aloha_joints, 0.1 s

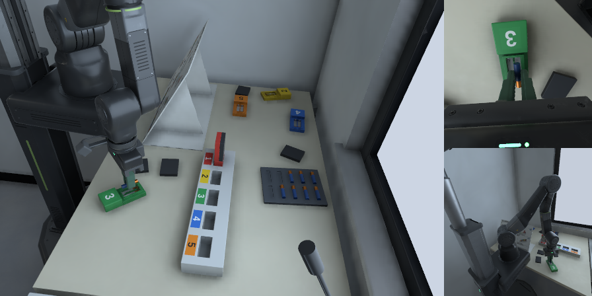R joints 37 54 118 0 9 97, 277 -247 44, 0 0 -100, -72 70 1, 9. Torso joints 536. Base. Camera 593 -806 675, -11 76 -64, 98 19 5
[0.650, 0.938, 2.052, 0.006, 0.156, 1.687, 0.08, 0.536, 0.000, 0.000, 0.000]

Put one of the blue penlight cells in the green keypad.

[0.652, 0.945, 2.051, 0.007, 0.150, 1.685, 0.00, 0.536, 0.000, 0.000, 0.000]
